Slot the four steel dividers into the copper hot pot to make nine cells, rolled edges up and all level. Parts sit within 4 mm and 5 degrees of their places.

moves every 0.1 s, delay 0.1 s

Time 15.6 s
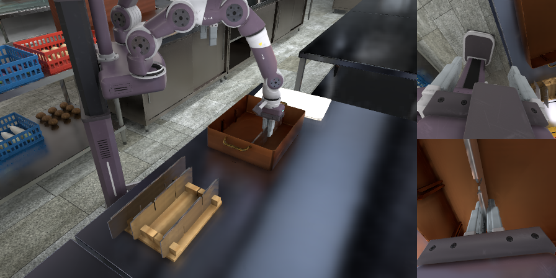C535 R560663487502600497417503556010e521547491 L502590551501600500538500407094e444499571

hold
hold
R498498500
R499497501
R499497501
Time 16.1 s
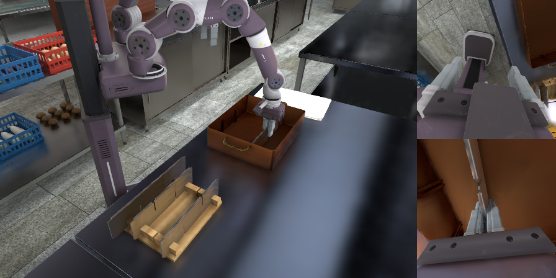C535 R560663487502600497417503556010e521547491 L502590551500600500538500407094e444499571

hold
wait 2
R499499500500500500514
hold
hold
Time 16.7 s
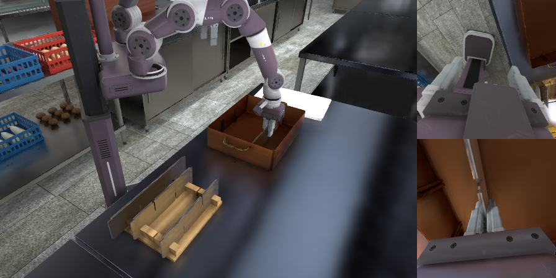C535 R561663487502600497417503556024e521547491 L502590551501600500538500407094e444499571

hold
R498495501
R497490501
R497479500
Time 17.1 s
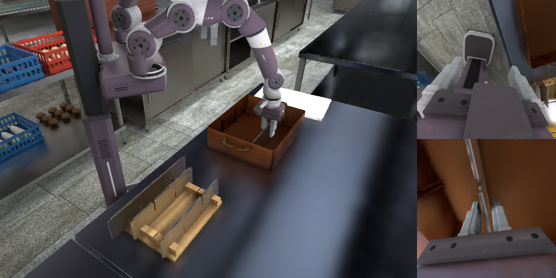C535 R560662487502600497417503556024e520545491 L502590551500600500538500407094e444499571

R498465500
R498455499
R496451498
R491454489500500501503
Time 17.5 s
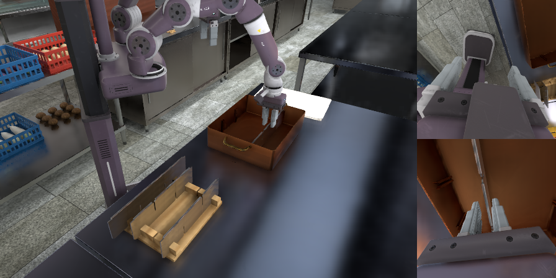C535 R560646486502600497417503556024e514532491 L502590551500600500538500407094e444499571

R483466476
R476480466
R472492460
R471499457500500501500
